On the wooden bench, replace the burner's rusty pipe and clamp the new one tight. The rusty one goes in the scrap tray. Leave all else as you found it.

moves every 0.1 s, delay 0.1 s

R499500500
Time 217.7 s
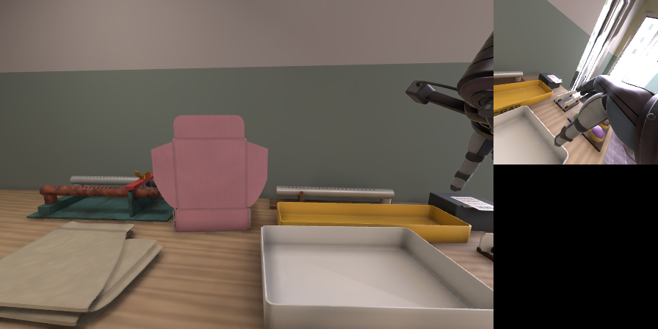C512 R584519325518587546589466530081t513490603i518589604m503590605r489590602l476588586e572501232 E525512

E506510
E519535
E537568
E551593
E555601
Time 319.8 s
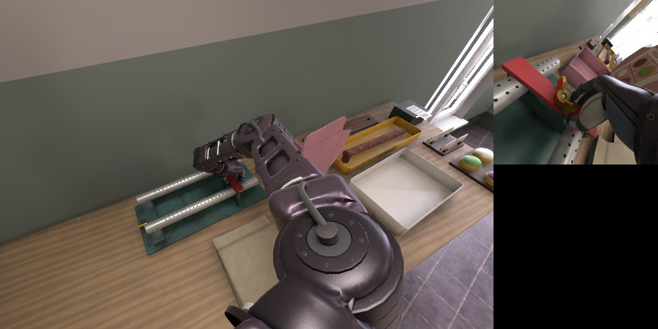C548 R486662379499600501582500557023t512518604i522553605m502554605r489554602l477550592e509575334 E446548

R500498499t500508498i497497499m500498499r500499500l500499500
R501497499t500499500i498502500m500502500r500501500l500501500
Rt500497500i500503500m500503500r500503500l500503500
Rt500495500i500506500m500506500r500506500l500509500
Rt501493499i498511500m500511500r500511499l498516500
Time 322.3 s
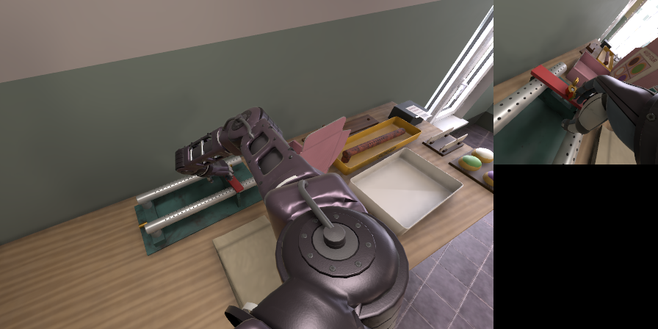C548 R473657377496600509583498556041t513513604i517567605m503566605r489566602l477568591e502572334 E446548

R494499506
R495499507i501497500
R496497507
R497490504
R498484502
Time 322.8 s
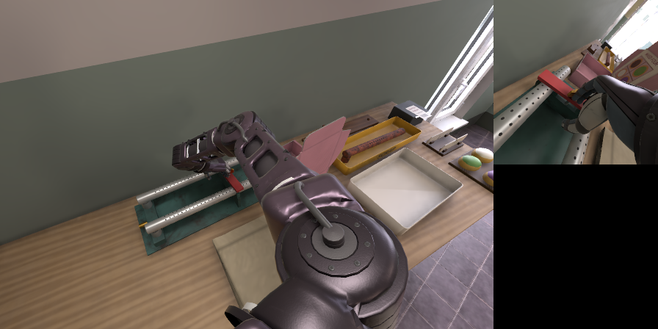C548 R471655380496600509583498556039t513513604i517563605m503566605r489566602l477568591e500572334 E446548

R500482501i502501500e506484505
R501484499i501502500e502484505
Ri500502500
hold
hold
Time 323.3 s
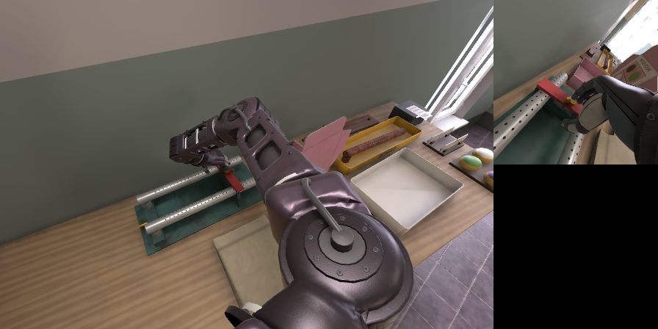C548 R471649380496600509582498557040t513513604i518565605m503566605r489566602l477568591e501567335 E446548

R500499499
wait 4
R501499498
hold
hold
hold
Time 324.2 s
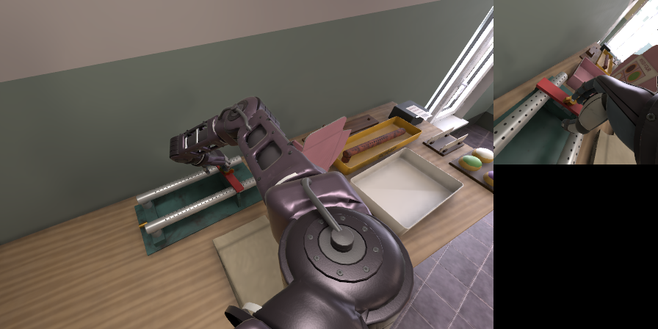C548 R471649380496600509582498557040t513513604i518565605m503566605r489566602l477568591e502567335 E446548

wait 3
Rt500485501i500513500m500489501r500514500l502504500
Rt500480500i499510500m499491502r500518499l501514497
Rt500481499i499509501m500490502r499520498l498516495
Rt500489498i500505500m500488499r499519495l496516493
Ri500505500m501489498r499515496l496514492
Ri500506499m500493498r499511497l497512492
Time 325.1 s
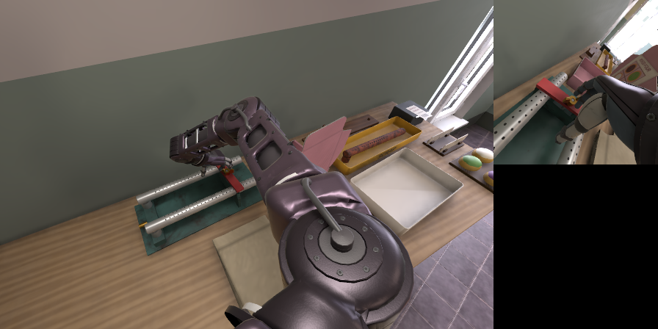C548 R471649380496600509582498557062t513491604i517578606m503553607r489590600l476585587e502567335 E446548

Rr500507498l498507495
Ri500504500r500506498
Rr500506498
Rr500505498
hold
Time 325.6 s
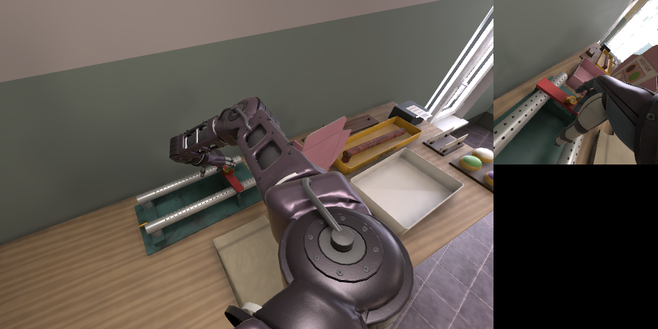C548 R471649380496600509582498557064t513490603i517586605m503546605r488606595l472597579e502567335 E446548

hold
R502498498501496500500
R504498498501490500500
R505498498502486500500
R507498498503483500500
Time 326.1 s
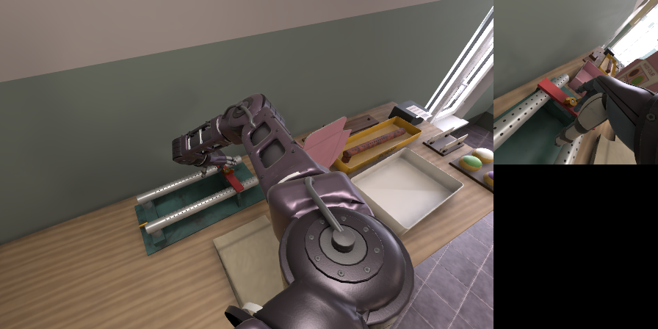C548 R473648380495599510575497566064t513490603i517585605m503546605r488607594l472597579e506565336 E446548

R506498497503482500500
R506498497502481499500
R506498497502481499500
R506499497502482500500
R506499498502482500500
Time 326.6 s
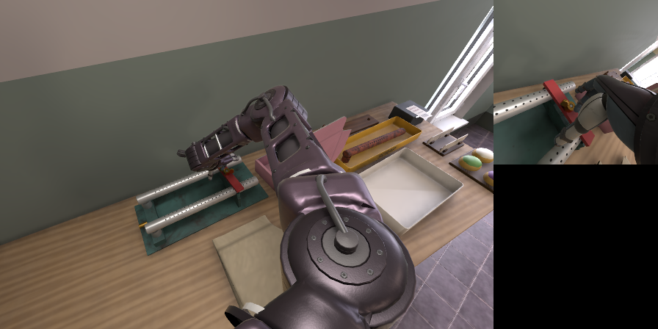C548 R476648379492599512548493587064t513490603i517585605m503546605r488607594l472597579e517562338 E446548

R506498498503481500500e527501499
R506498498503481500500e528503498
R507498498503482500500
R506498498502482499500
R506498498502482499500
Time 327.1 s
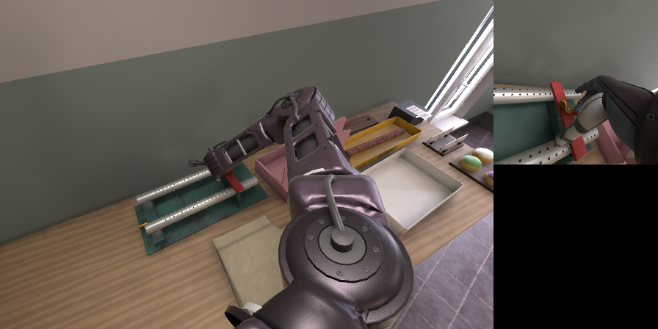C548 R478647379488598514519489598064t513490603i517585605m503546605r488607594l472597579e527562337 E446548

R505498498502482500500
R505499498502481499500
R505499500502481498500e513495498
R505500500501482498500e509494499
R504500501501482497500e510496498
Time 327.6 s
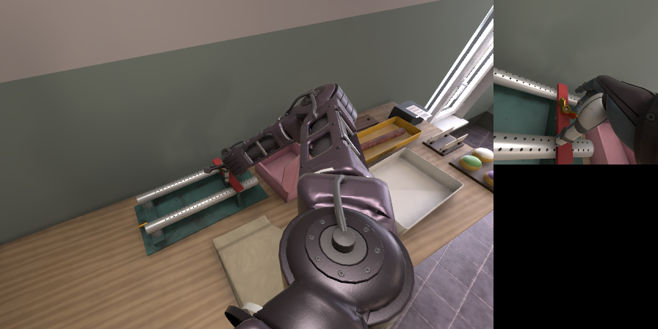C548 R481647379486598512481485597064t513490603i517585605m503546605r488607594l472597579e537559336 E446548

R504500501500482496500
R503500501500482496500
R503500501501482497500
R503500502501482497500
R503500501500482497500
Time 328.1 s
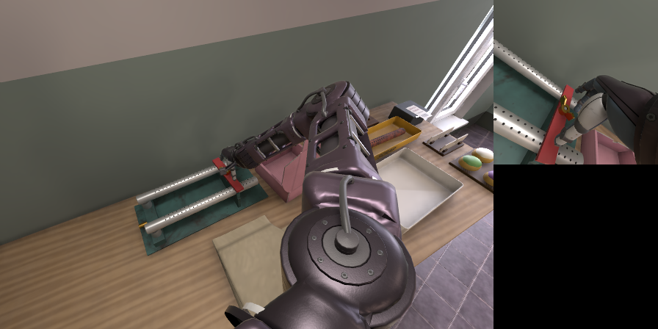C548 R483647380489599509451487586064t513490603i517585605m503546605r488607594l472597579e541559335 E446548

R503500501500482496500
R503500501501482496500
R502500501501482496500
R502500501500482497500
R502500502500481497500
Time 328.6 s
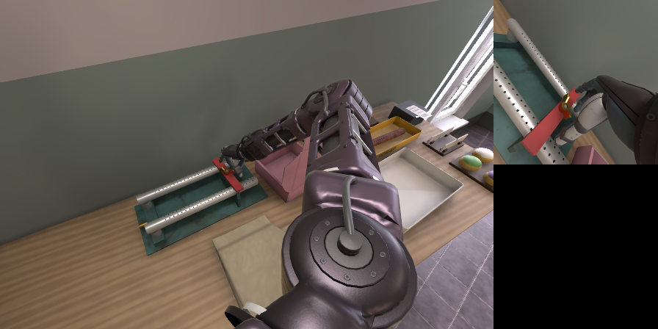C548 R485648381493600507425490565064t513490603i517585605m503546605r488607594l472597579e542558335 E446548

R503501501501482496500
R503500502501482497500
R502500502500482498500
R502501502499481498500
R501502503499481498500
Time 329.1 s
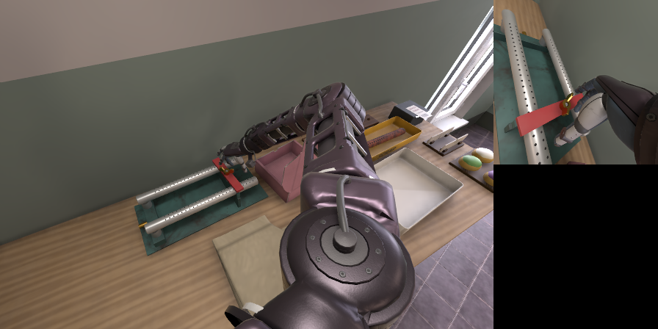C548 R487649383496600506407495535064t513490603i517585605m503546605r488607594l472597579e539560335 E446548

R500502503499482498500
R500501503499483498500
R500501502500485499500
R500500500500489499500
R501500499500494499500
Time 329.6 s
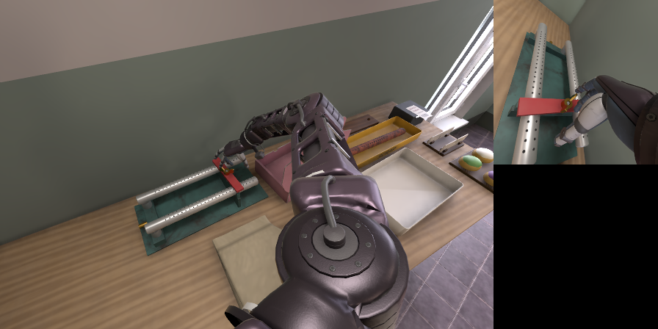C548 R487650385498600504400498505064t513490603i517585605m503546605r488607594l472597579e532565336 E446548

hold
hold
hold
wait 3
R499504498500499500500
R498509498500498500500
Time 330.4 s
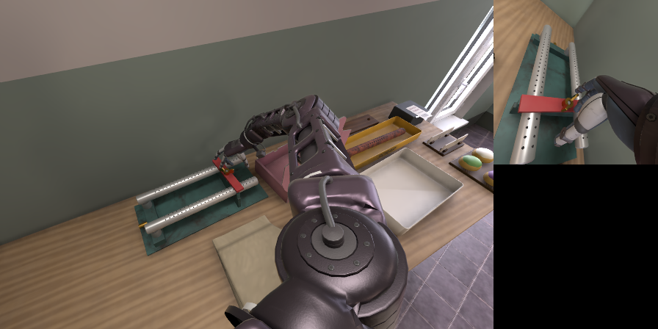C548 R488650385498600503400498502064t513490603i517585605m503546605r488607594l472597579e530567336 E446548

R498512498
R499511497
R500508497500502500500
R500505497500505500500
R499502496499510500500
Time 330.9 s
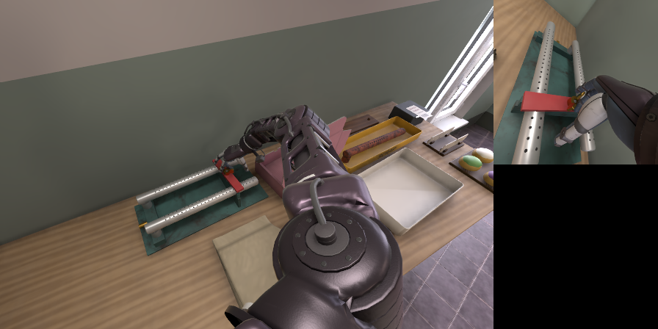C548 R487656384498600503400498502064t513490603i517585605m503546605r488607594l472597579e527572335 E446548

R499499495499516500500
R499498495499519500500
R499498494499519500500m501500501
R498499493499519500500i500502499m501499501
R497499493499519500500i499506497m501498500
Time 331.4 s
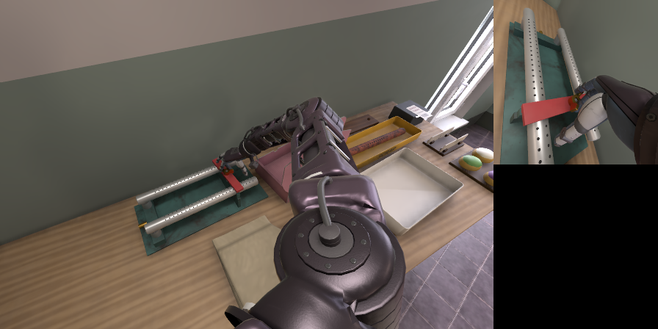C548 R487656383499600502404499528064t513490603i518585606m503547606r488607594l472597579e533567335 E446548

R497499494499518500500i499508496m501497499
R497499494499519500500i498509496m501496498
R496499494499519500500m500495497
R495499494499519500500i497508496m500495496
R495498494500519500500i496508496m500494496
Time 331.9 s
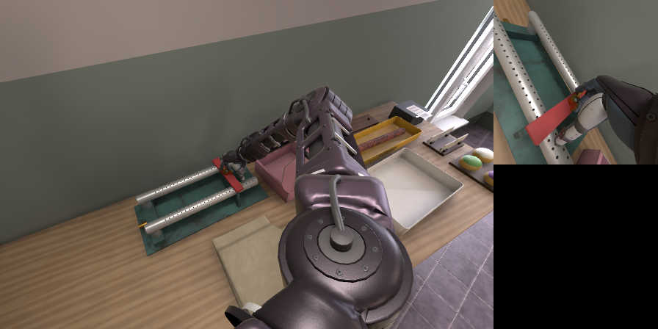C548 R485656381499600500422500562065t513490603i518588605m503546606r488607594l472597579e534561336 E446548

R495498495500519500500i495508496m500493496
R494498495500519500500i495508496e496500501
R494498496500519500500i494508496m501491496e498503500
R495498496500519500500i494508496m502490496e498505500
R494499497500520500500i493508496m503489496e498508499
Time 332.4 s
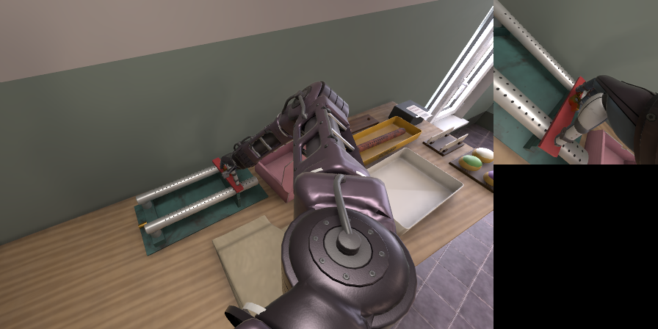C548 R484656379500600500445500583066t513490603i518588604m502547605r488607594l472597579e532560337 E446548

R494499497500520500500m502488495e498511499
R494499497500520501500i492508495m501487494e496509499
R493499497500520501500i490507495m500487492
R493499497500520501500i489508495m501486491
R493499497500519501500
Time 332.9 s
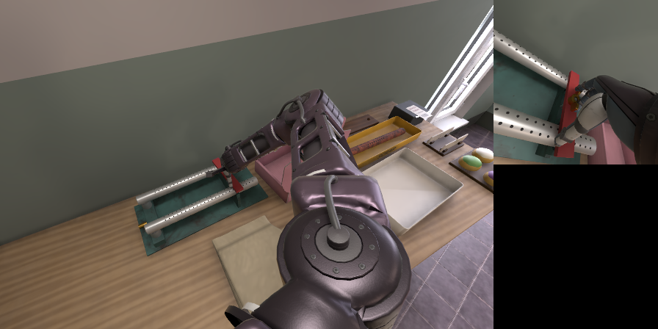C548 R481656378501600500480500598065t513490603i520588605m502547606r488607594l472597579e529564336 E446548

R494499498500517501500
R495499499500516501500m504485490
R495499499501516501500i489508495m504483490
R495499499501517501500
R494499500501517502500i489508495
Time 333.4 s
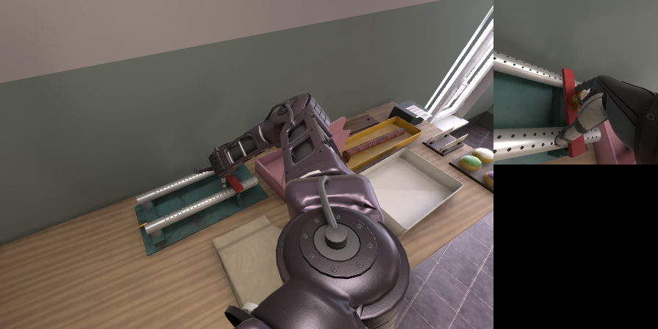C548 R480656378500600501504499600066t513490603i522588605m501547606r488607594l472597579e525566337 E446548

R492499500501517502500i489509495
R492499500500516502500i489509496m501483489
R493499500500511502500i489509496
Ri490509496m501483490
hold
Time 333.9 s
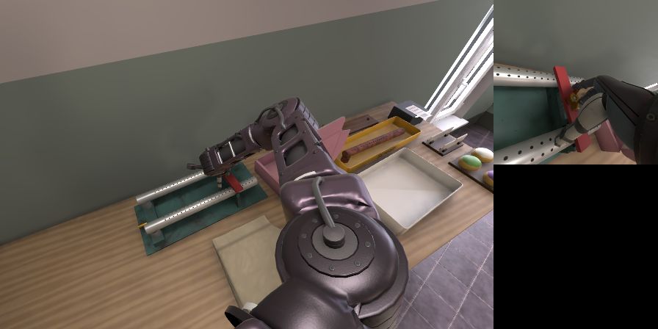C548 R479656379500600501526499597066t513490603i528587605m503549606r488607594l472597579e520568337 E446548

Ri489505498
R493499501500504502500i489502499
R492499501500508502500i489500500
R492499500500512502500i489499501e488501500
R491499500501514502500i489493503
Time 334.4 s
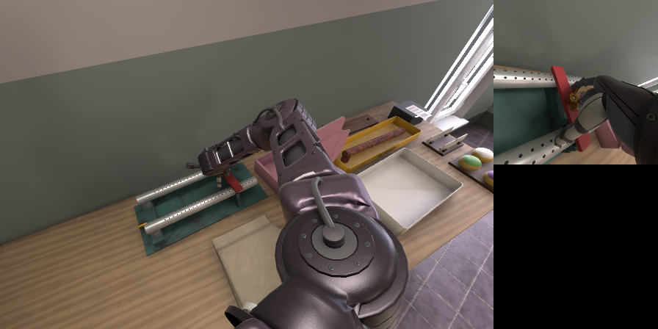C548 R479656379500600502533498594064t513490603i532584605m504548606r488607594l472597579e518568337 E446548

R491499501501514503500i489493503
R490499501500514503500i489494503
R490499500500513503500i489495502m501483489
R490499500500510503500i489497502
Ri490502501
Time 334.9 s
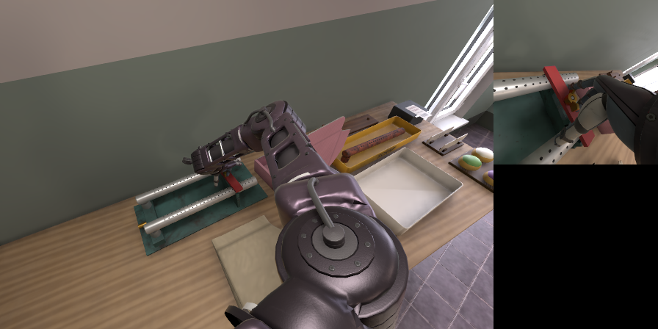C548 R478656379500600503550498587061t513490603i536579606m502548606r488607594l472597579e514569336 E446548

R491499499501505502500i492511498
R492500499501505502500m503483490
R492500500500505502500m503483490
R492500501500504502500i492511497
R493500501
